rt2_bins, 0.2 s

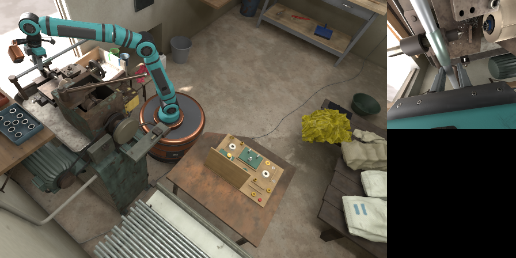R 673 -428 1151, 26 -1 -97, 3 100 0, 28. Base. Camera 1038 721 2077, -52 -25 -82, -58 80 13

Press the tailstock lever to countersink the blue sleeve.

0 130 143 128 128 128 101 195 128 128 128
